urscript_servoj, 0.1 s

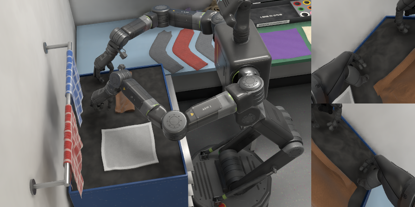R joints 82 40 -72 89 62 -70 34, 597 -181 986, -2 -1 -100, 97 25 -2, 25, tips 15 27 124, 23 67 125, 6 67 125, -10 41 66, -21 39 59. L joints 83 18 -72 77 53 -75 42, 615 30 995, 0 0 -100, -97 25 0, 25, tips 15 -27 124, 24 -66 126, 6 -67 125, -10 -41 66, -22 -39 60. Torso joints 295. Base. Camera 474 1300 2286, -5 -70 -72, -99 13 -6
servoj([1.4260, 0.7061, -1.2628, 1.5481, 1.0859, -1.2217, 0.5853]) # right
rq_move(190) # right
set_thumb([0.015, 0.027, 0.124]) # right
set_index([0.023, 0.067, 0.125]) # right
set_middle([0.006, 0.067, 0.125]) # right
set_ring([-0.010, 0.041, 0.066]) # right
set_little([-0.021, 0.039, 0.059]) # right
servoj([1.4475, 0.3171, -1.2540, 1.3520, 0.9262, -1.3057, 0.7375]) # left
rq_move(190) # left
set_thumb([0.015, -0.027, 0.124]) # left
set_index([0.024, -0.066, 0.126]) # left
set_middle([0.006, -0.067, 0.125]) # left
set_ring([-0.010, -0.041, 0.066]) # left
set_little([-0.022, -0.039, 0.060]) # left
set_torso([0.295])
set_base([0.000, 0.000, 0.0000])

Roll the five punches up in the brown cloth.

servoj([1.4323, 0.6896, -1.2601, 1.5216, 1.0678, -1.2108, 0.5838]) # right
rq_move(189) # right
set_index([0.023, 0.067, 0.126]) # right
set_middle([0.006, 0.066, 0.125]) # right
set_ring([-0.010, 0.040, 0.065]) # right
servoj([1.4619, 0.3290, -1.2411, 1.3417, 0.9429, -1.3112, 0.7112]) # left
set_little([-0.021, -0.039, 0.060]) # left
set_base([0.000, 0.000, -0.0001])
